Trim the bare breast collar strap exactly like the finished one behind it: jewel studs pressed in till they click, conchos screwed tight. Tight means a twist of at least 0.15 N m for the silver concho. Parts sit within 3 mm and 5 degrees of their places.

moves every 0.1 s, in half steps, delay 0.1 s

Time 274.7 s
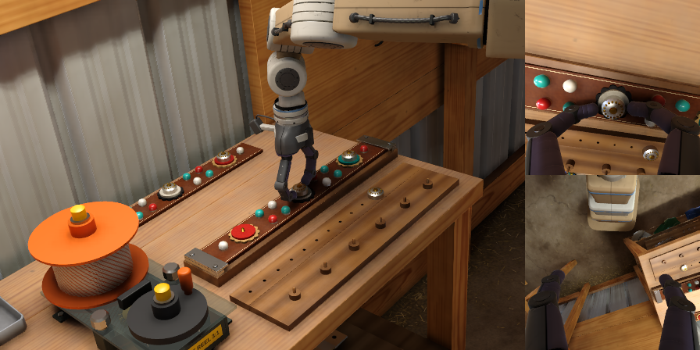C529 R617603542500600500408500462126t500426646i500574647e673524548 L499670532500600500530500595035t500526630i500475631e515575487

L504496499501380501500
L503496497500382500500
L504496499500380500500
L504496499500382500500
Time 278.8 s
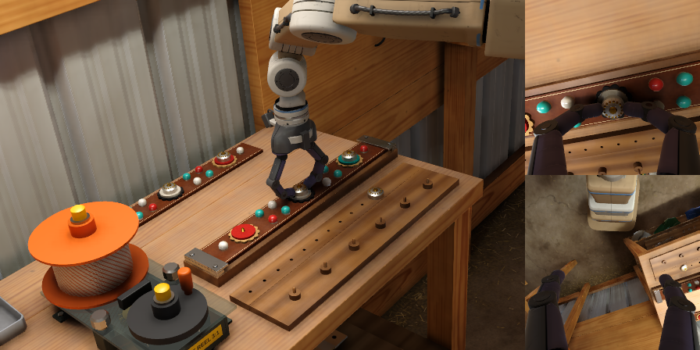C529 R617603542500600500408500462126t500426646i500574647e673524548 L499670532500600500580500561023t500521630i500481630e516572488

Lt500502500i500498500
Lt500505500i500496500
Lt500508502i500493500
Lt500507501i500493500
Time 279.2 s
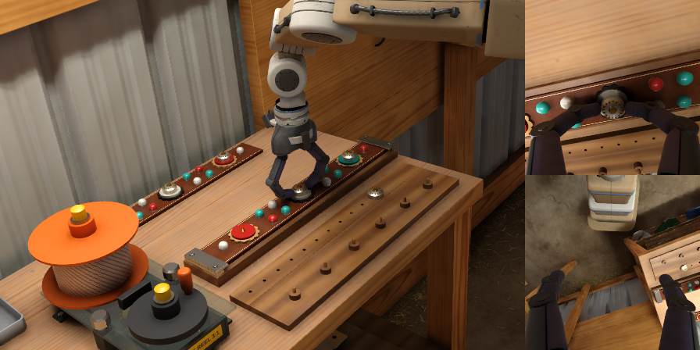C529 R617603542500600500408500462126t500426646i500574647e673524548 L499671532500600500580500560032t500526630i500477631e516572488

Lt500502500i500493500
Li500495500
Li500499500
Li500502500
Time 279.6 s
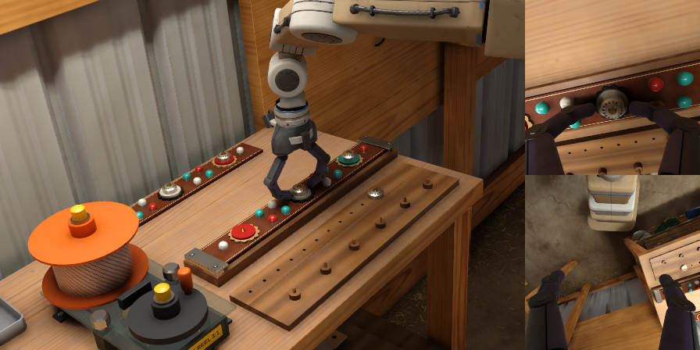C529 R617603542500600500408500462126t500426646i500574647e673524548 L499671532500600500580500560040t500528630i500471631e516572488

L501488499
L503474497
L506468497500492500500
L510476499500478500500
L518486499500450500500
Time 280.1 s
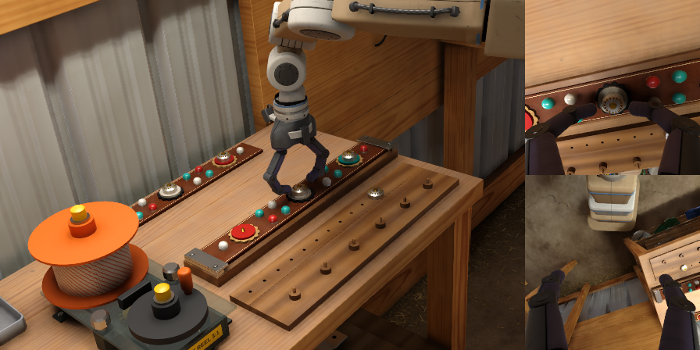C529 R617603542500600500408500462126t500426646i500574647e673524548 L499667532500600500578500563038t500528630i500473631e515570486

L531494499500414500500
L544496498500388500500
L557496497499380501500
L567496499499378501500
